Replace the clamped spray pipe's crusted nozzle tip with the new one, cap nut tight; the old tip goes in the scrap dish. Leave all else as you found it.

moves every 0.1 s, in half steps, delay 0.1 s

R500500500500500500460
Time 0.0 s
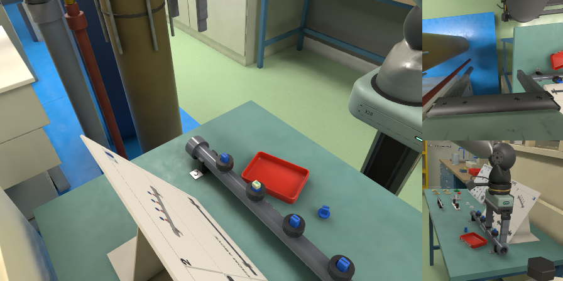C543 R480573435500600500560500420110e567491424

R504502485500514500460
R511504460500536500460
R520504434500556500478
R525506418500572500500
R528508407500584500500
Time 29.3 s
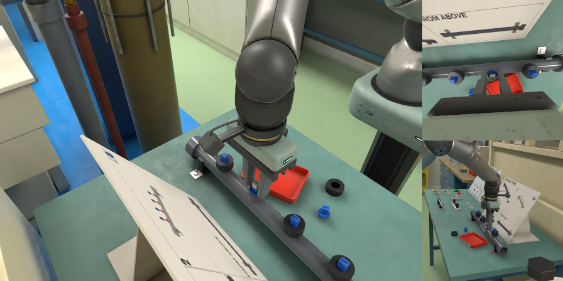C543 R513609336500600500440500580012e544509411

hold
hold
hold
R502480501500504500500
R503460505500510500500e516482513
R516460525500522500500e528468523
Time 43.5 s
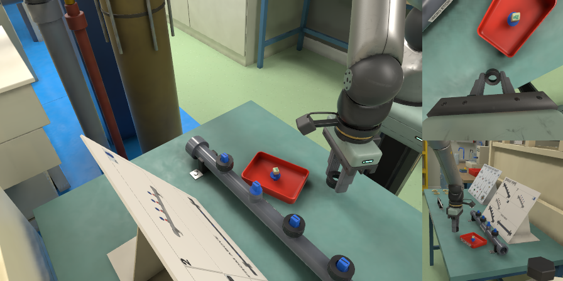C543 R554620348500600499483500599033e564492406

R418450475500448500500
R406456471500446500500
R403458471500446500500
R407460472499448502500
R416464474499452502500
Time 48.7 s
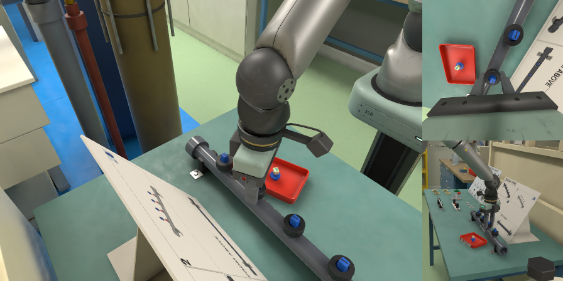C543 R513612336500600500449500414033e569497379

R500504500500612500500
R500504500500610500500
R500504500500610500500
R498504499500610500500e514506476
R498504499500610500500
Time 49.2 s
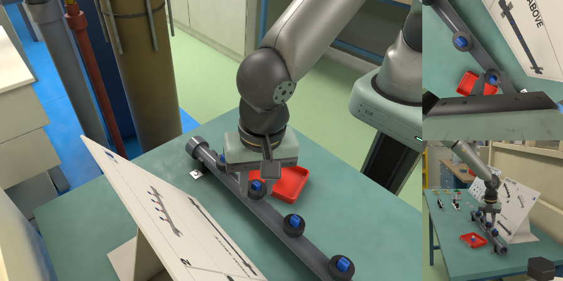C543 R513612336500600500400500500033e575498372

R498504499500610500500
R498504499500604500500
R498504499500564500500
R498504499500524500500
hold
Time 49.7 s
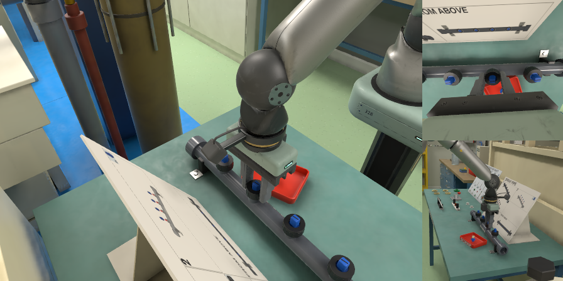C543 R513612336500600500437500578033e580499365

hold
R498504499500500500512
hold
hold
hold
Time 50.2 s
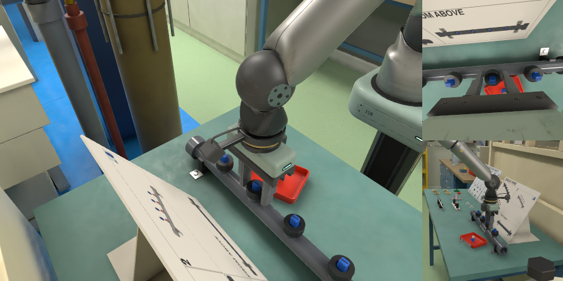C543 R513613336500600501439500579045e580500365

R500500500500492500500
R500500500498454499500
R500498500498412499500
R500498500500394500500
R500500500500392500500
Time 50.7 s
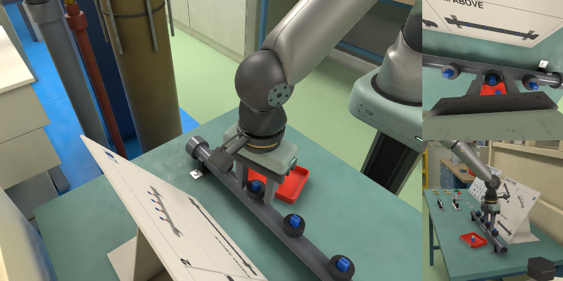C543 R513612336500600500416500554045e578499368

R500500500500392500500
R500500500500392500500
R500500500500390500500
R500500500498392499500
R500500500498392499500e477498532
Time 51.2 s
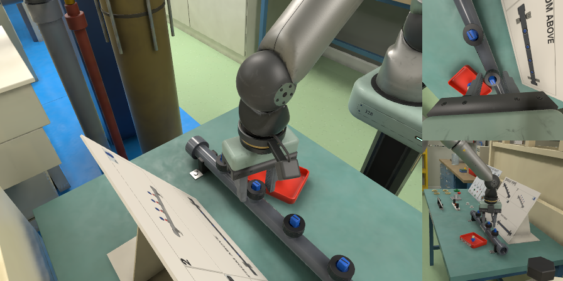C543 R513612336500600501411500454045e573497375

R500500500500392500500
R500500500500392500500
R500500500500392500500
R500500500500392500500
R500500500500390500500
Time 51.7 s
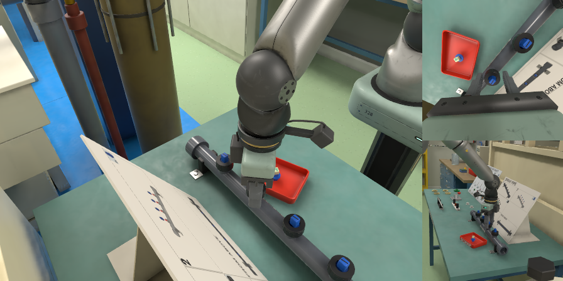C543 R513612336500600500494500400045e567497382

R500500500500390500500
R500500500500392500500
R500500500500392500500e473508530
R500500500500392500500
R499500502500392500500
